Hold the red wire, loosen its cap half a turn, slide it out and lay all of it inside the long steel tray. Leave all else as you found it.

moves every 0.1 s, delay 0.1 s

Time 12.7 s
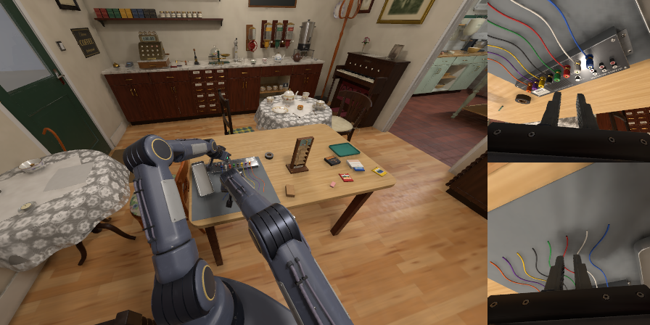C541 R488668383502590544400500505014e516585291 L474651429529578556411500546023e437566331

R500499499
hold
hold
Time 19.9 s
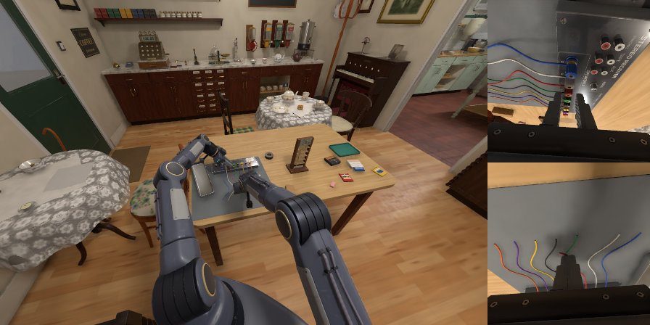C541 R497669386488587549403500475000e530579294 L479664432561578515477500597020e434603347

L500499498
hold
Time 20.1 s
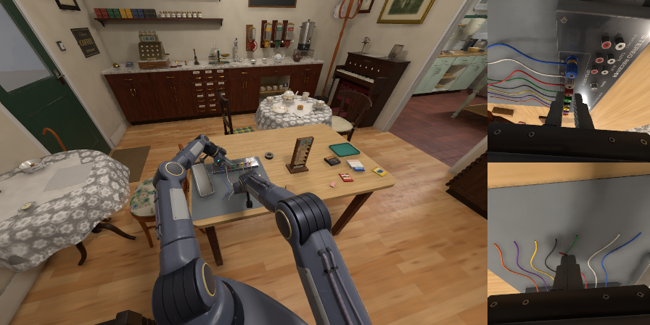C541 R497669386488587549403500475000e530579294 L479664432561578515477500597012e434603347

hold
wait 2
L500499499500496500500
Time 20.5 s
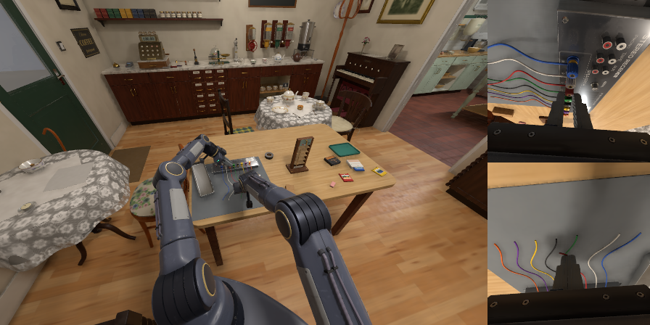C541 R497669386488587549403500475000e530579294 L479664432561578515477500597012e434603347

L500499500500492500500
L500499500500486500500
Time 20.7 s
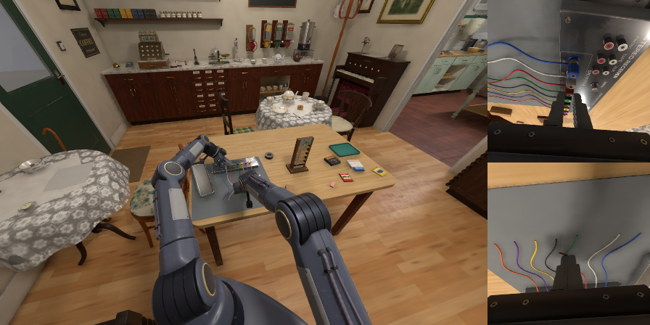C541 R497669386488587549403500475000e530579294 L479664432561578517473500596012e433602346

L499499500500480500500
L499499500500477500500
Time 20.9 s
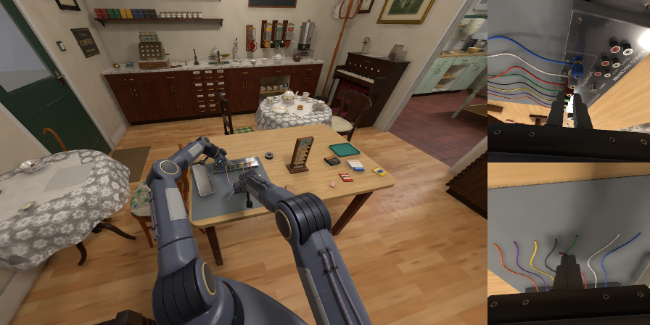C541 R497669386488587549403500475000e530579294 L479664433557578526458500591012e430596343

L499498500501476501500
L499499500500475501500
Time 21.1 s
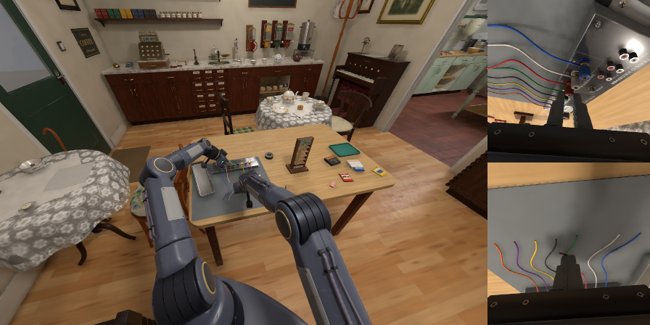C541 R497669386488587549403500475000e531579294 L479664433551578536442500582012e428591341

L499499500500475501500
L499499500500475500500
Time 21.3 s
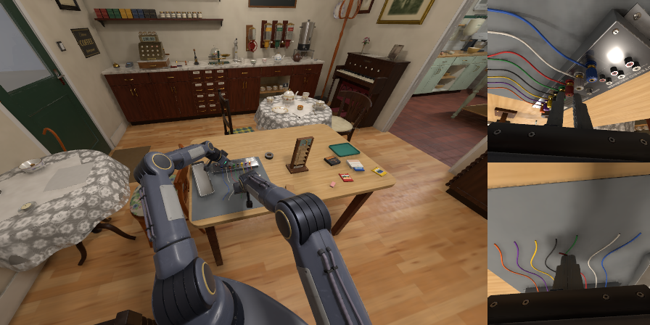C541 R497669386488587549403500475000e530579295 L479664433544578545428500569012e431584339

L499499499500476500500
L500499499500476501500
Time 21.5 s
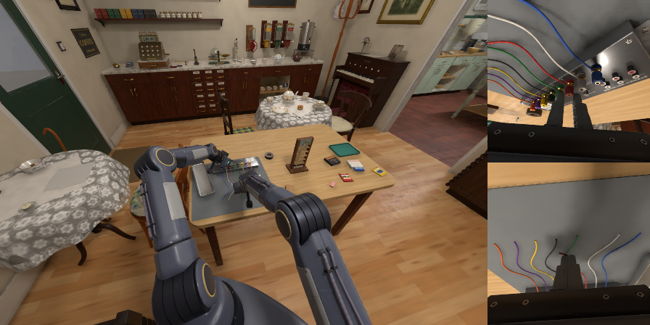C541 R497669386488587549403500475000e530579295 L478664434537578551419500558012e433581339

L500500499500476501500
L500500499500476500500
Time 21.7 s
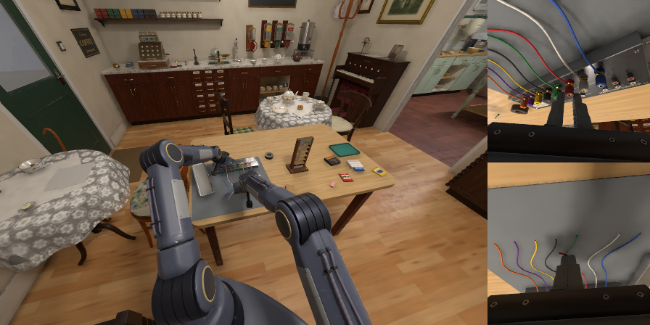C541 R497669386488587549403500475000e530579295 L478664434527578557410500543012e440575339

L500500498500475500500
L499501498499475500500
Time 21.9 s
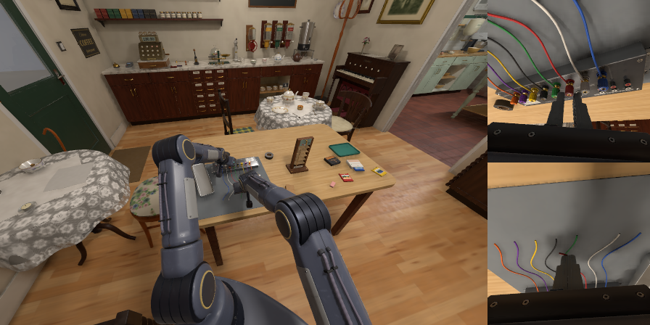C541 R497669386488587549403500475000e530579294 L477664434513577562402500520012e458568338

L500501498499476501500
L499500498499476501500
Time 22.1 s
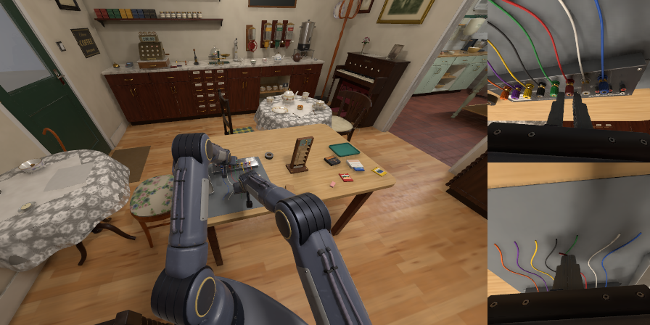C541 R497669386488587549403500475000e530579294 L477664434505577563400500507012e464567338

L500500498499478500500
L500500498500484500500
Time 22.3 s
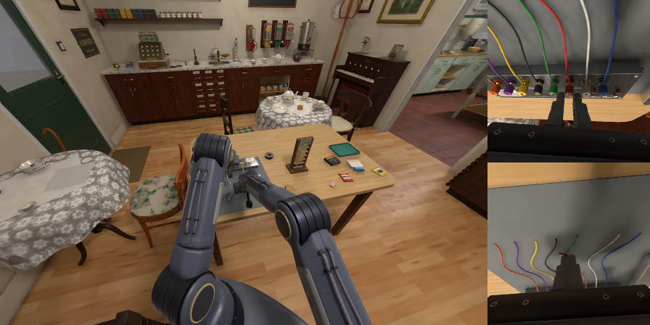C541 R497669386488587548403500475000e530579294 L476663434491577563401500485012e483568336

L501500498500490501510
L501500498500495501500
